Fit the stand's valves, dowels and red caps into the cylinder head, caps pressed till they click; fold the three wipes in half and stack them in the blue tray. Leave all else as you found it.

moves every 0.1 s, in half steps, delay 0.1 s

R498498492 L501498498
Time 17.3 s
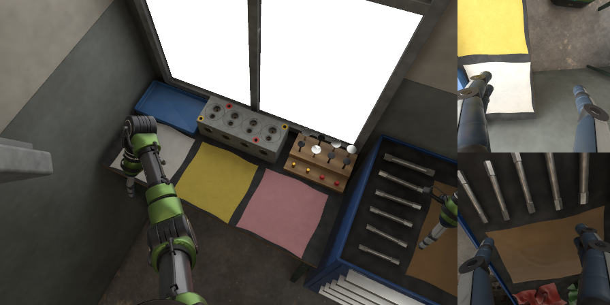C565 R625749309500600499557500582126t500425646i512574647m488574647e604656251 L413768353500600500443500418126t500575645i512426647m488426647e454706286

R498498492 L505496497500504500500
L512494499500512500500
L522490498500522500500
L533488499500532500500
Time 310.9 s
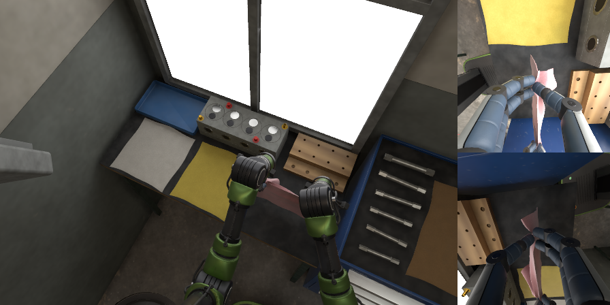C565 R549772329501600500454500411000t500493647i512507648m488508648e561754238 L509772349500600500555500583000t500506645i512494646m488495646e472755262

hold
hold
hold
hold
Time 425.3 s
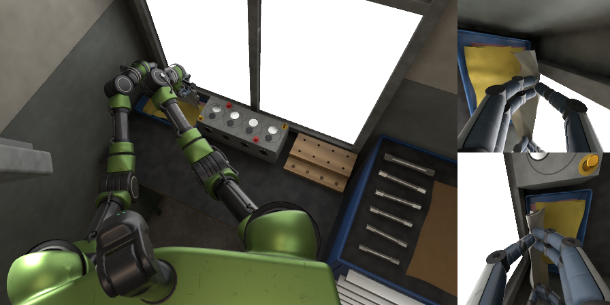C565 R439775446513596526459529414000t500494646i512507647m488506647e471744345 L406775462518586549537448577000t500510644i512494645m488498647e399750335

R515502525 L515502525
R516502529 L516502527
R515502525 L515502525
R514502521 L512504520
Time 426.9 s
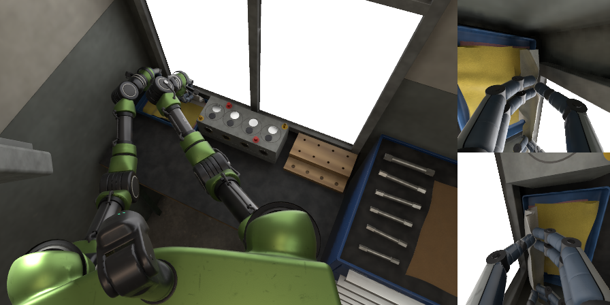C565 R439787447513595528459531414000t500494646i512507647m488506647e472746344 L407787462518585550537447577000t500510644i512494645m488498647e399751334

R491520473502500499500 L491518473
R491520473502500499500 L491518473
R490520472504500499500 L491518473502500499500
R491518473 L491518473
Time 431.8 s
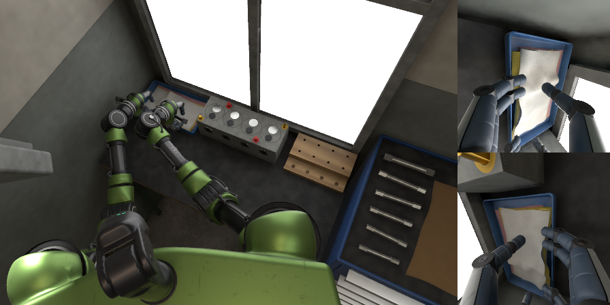C565 R430795426517592535460539417039t500471645i512527647m488527647e471760328 L397794442519584551537446576038t500528646i512473646m488473647e396769316

R499454480t500473500i500527500m500527500 L497454480t500527500i500473500m500473500
R500454477499500502500t500473500i500528500m500527500 L496452476496500501500t500527500i500473500m500472500
R502456470499500502500t500473500i500525500m500528500 L495456472494500502500t500525500i500472500m500472500
R505460464t500482500i500518500m500518500 L495460466492500502500t500520500i500479500m500479500
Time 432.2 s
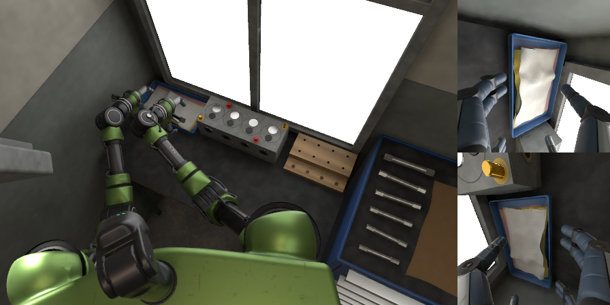C565 R429788423516593534460538417106t500437646i512561648m488561648e471761327 L396787439518585549537448577105t500561646i512440647m488439647e396769315

R505462457496500501500i500512499m500511499 L494462464492500502500i500486499m500487499
R506464455t500494499i500507499m500506499 L493464460492502502500t500507499
R506462453496500501500 L493464460492502502500i500498500
R508466452 L495464458492502502500
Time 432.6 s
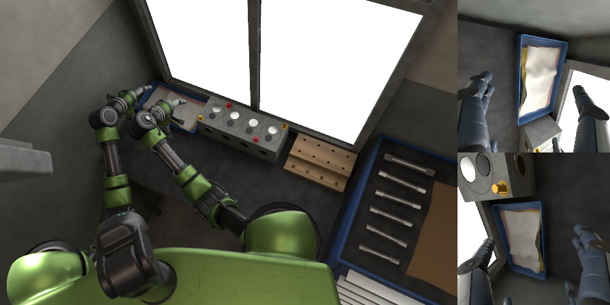C565 R430781415515593533460536416126t500425645i512573647m488573646e471764324 L395781432517588545538452579126t500574646i512426646m488427647e395770314

R509466450496502501500 L495464458490502503500
R511466447 L494466456490500503500
R510466445 L492466455492500502500
R512468445498500501500 L491468453492500500500
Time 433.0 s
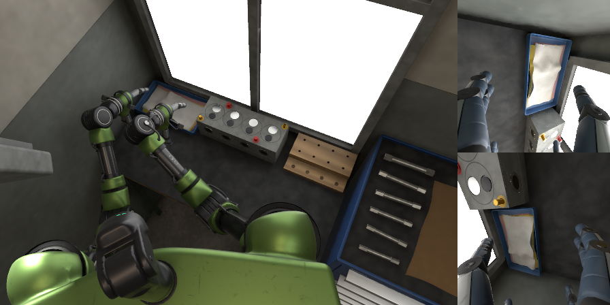C565 R431776407515594531459535416126t500424645i512574646m488574646e472766320 L393775425516590540539457581126t500575645i512426647m488427647e395771312

R512466445496500501500 L491466453492502500500
R514468443 L493468452492502502500
R513468441496500501500 L493468450492502502500
R515470440 L493470450490502503500
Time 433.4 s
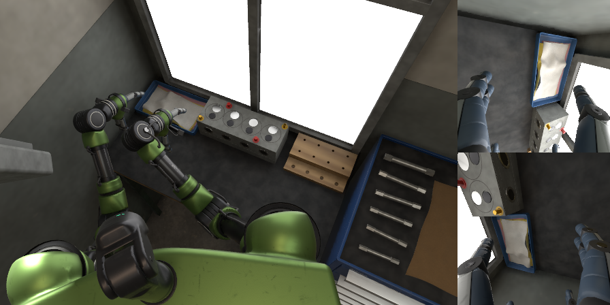C565 R432770397514594530459533415126t500424645i512574646m488574646e473768316 L392770417516592536540460583126t500575645i512426647m488427647e394772311

R514472443496500501500 L493472452
R513476449 L494476456492500502500
R510482460 L494482464494500502500
R508486469 L497486474
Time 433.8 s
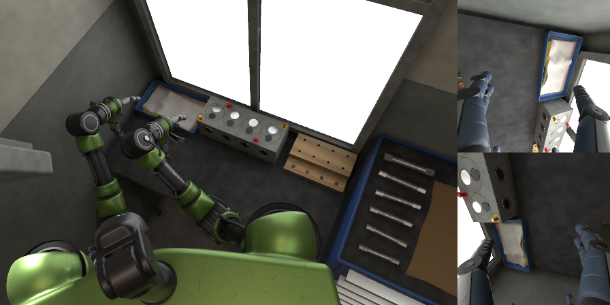C565 R434766388513595529459532415126t500424645i512574646m488574646e473770313 L390766409515593532541464584126t500575645i512426647m488427647e393772310

hold
R504496491 L502496493
L501498498498500501500
L501498498
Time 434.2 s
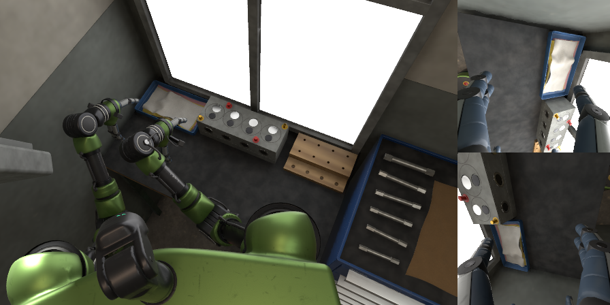C565 R435765386513595528459531415126t500424645i512574646m488574646e473771312 L390765407515594531541465585126t500575645i512426647m488427647e393772310

hold
hold
hold
hold
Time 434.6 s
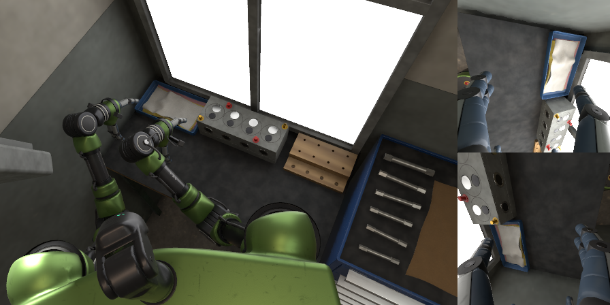C565 R435765386514595528459531415126t500424645i512574646m488574646e473771312 L389765407515594531541466585126t500575645i512426647m488427647e392772310

hold
hold
hold
hold
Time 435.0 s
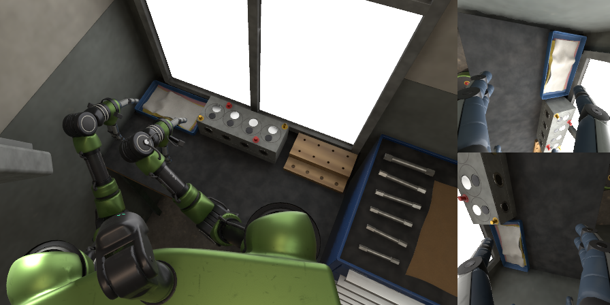C565 R435765386514595528459531415126t500424645i512574646m488574646e473771312 L389765407515594531541466585126t500575645i512426647m488427647e392772310

done
